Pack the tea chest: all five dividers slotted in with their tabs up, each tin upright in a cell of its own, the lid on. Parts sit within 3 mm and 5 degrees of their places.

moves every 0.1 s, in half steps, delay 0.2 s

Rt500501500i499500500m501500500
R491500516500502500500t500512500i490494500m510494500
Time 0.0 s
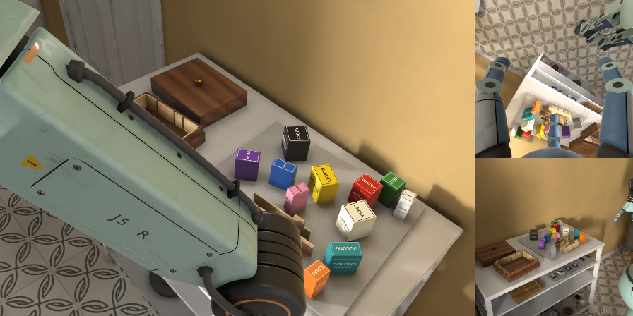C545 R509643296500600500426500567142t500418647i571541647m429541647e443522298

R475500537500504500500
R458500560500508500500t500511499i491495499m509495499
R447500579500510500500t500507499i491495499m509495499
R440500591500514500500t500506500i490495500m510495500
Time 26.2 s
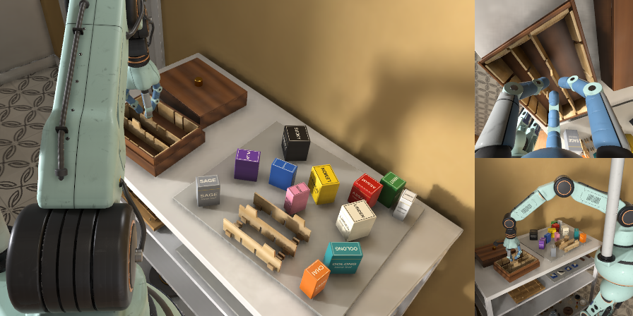C545 R450685475504600501599496488018t500483646i515509646m485509646e456574404

R579490412498440499500
R583500408496432498500
R583502408496426498500
R580500409496424498500
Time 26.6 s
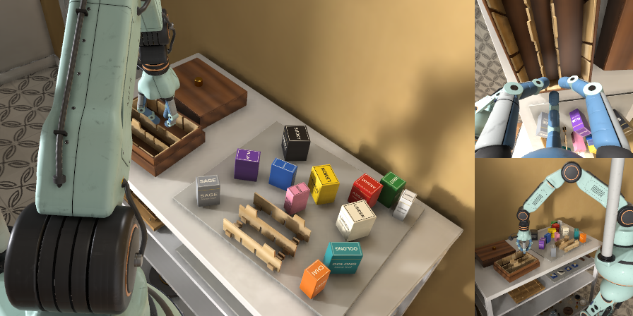C545 R465680458504600503596495527018t500483646i515509646m485509646e464557395

R579500411496422498500
R578502414496422498500
R579502412496422498500
R580500409496422500500
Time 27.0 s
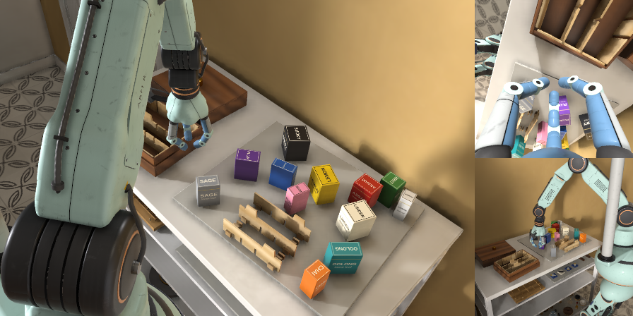C545 R483680438503600503566496575018t500483646i515509646m485509646e474547386

R579500411496424500500
R582500410496426498500
R579502411496432498500
R571504420496444500500
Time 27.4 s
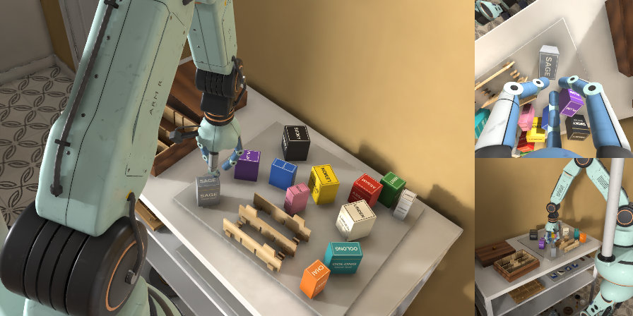C545 R500680418501600503513497599018t500483646i515509646m485509646e485541377

R561510433496454500500
R542520455496468498500
R525526474496480498500
R509520489498490499500
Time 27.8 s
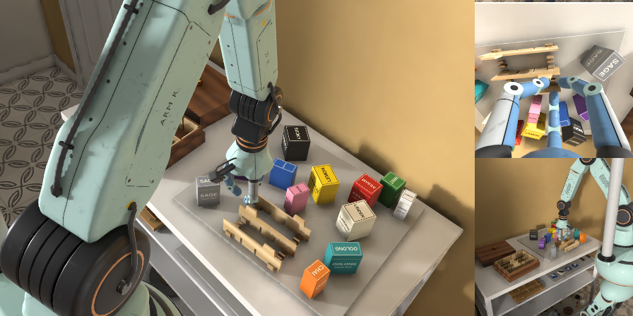C545 R515682402499600501474499597018t500483646i515509646m485509646e495539370

hold
R500500500
hold
R500502500
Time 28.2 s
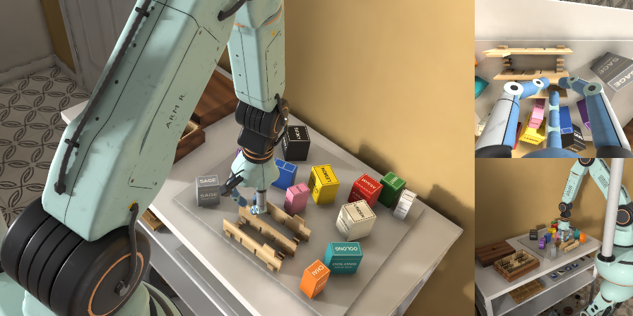C545 R517685400500600500468500595018t500483646i515509646m485509646e499541371

R500514500
R500526500
R499528502
R501522503501500498500t500504500i497498500m504498500
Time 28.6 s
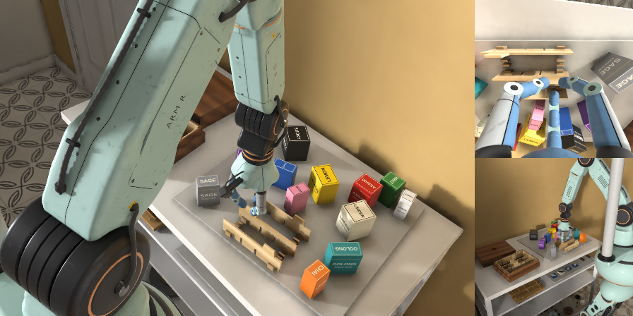C545 R517687399500600500468500595018t500483646i515509646m485509646e499542371

R500516500
Rt500504500i496498500m504498500
R500502500t500504500i496498500m504497500
Rt500504500i496498500m504497500
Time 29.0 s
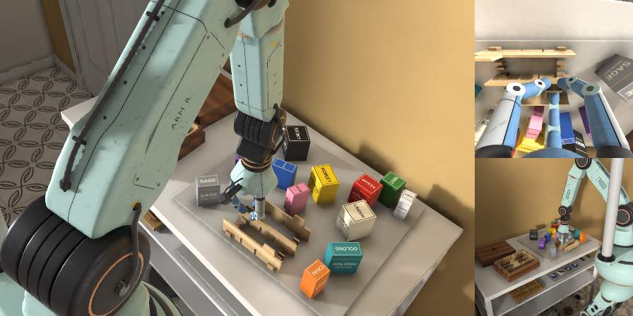C545 R517692400500600500468500595012t500486646i513507646m488507646e501546374

Rt500504500i496498500m502499500
Rt500499500i496498500m499500500
Ri495498500
Ri495497500m500500499
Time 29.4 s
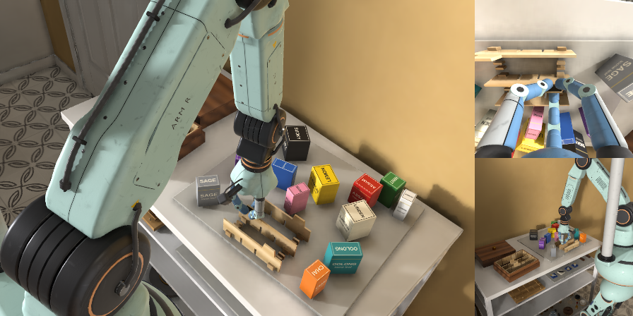C545 R517692400500600500468500595006t500489647i509505647m490506647e501546374

R500498500t500505498i495497497m507496496
R500478500t500513494i486492490m518490490
R497454501t500520489i478488481m526486482
R491434511500506500500t500519488i476488480m527485480
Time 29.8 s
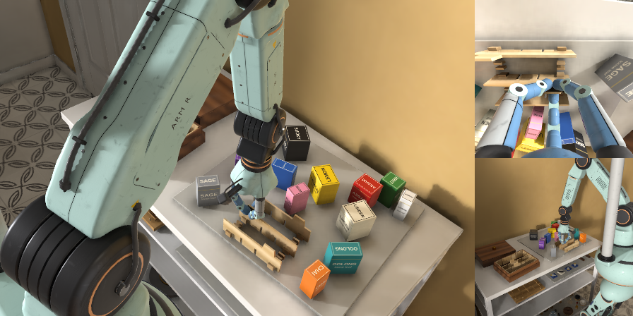C545 R517691400500600500468500595003t500490646i506502647m489506647e501546374

R482426525499514502500
R466434553499528502500t500518489
R449452576499542502500
R440474591497552501500
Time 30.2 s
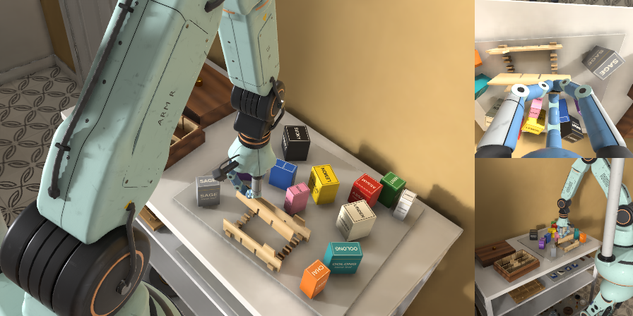C545 R515678402500600500473500596000t500492645i505501645m491505646e495537368

R437492597497558503500
R437500597498564504500
R437500597499566502500
R435500596497568501500
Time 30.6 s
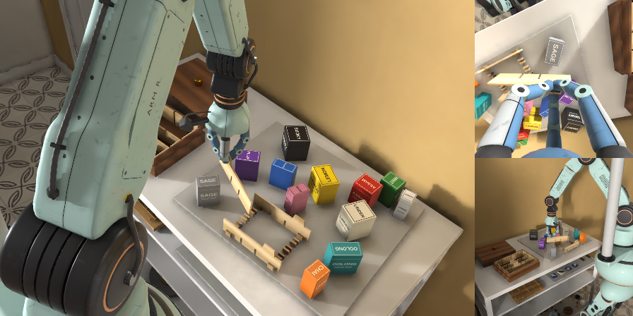C545 R501672424499600498516502599000t500492645i505501645m491505646e486538373

R435500596497568501500
R436500599499566502500
R437500597500564500500
R438500595498560499500
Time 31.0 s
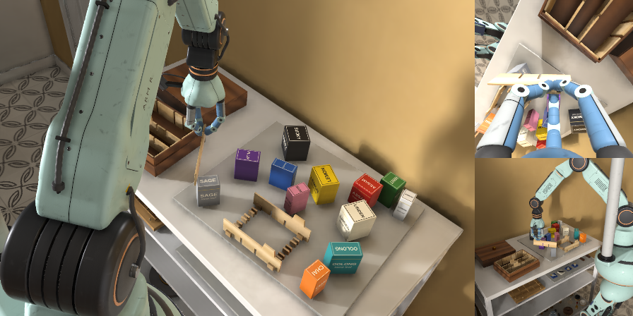C545 R486672445498600496562504578000t500492645i505501645m491505646e478546384

R440502591497552501500
R446510581499542502500
R458520565500532500500
R472530542500520500500
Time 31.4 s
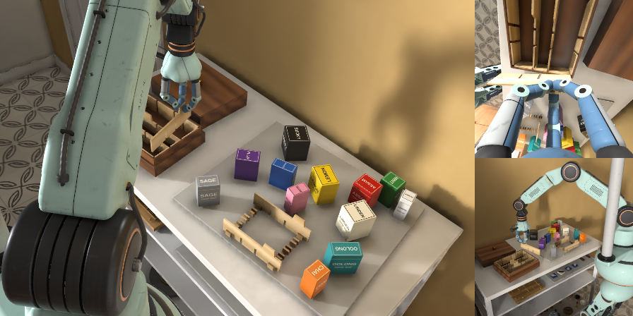C545 R473672465497600495589505545000t500492645i505501645m491505646e471558395

R486534522
R496522509
hold
R501500498
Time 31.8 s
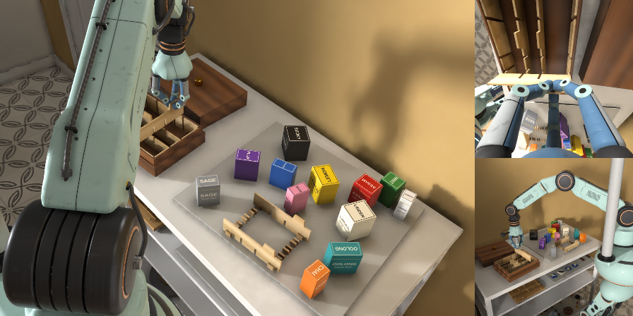C545 R467678473496600494594505534000t500492645i505501645m491505646e468569402

hold
hold
R501504503493502501500
R500508504485504500500
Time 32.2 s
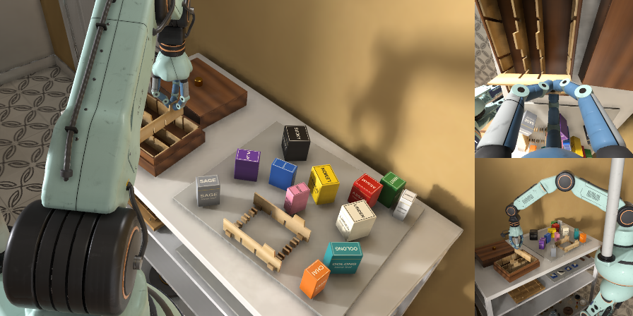C545 R467679473496600495594505534000t500492645i505501645m491505646e468569402

R500510504487502501500
R499510502
R501510498
R502510501
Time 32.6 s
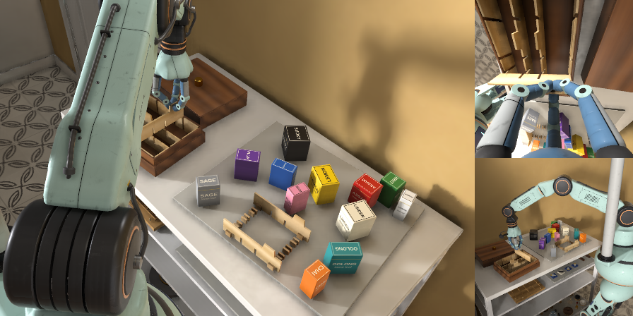C545 R467680473496599487594508532000t500492645i505501645m491505646e468575404

R503508503
R503506503
R500504500503500499500
R498502499503500497500
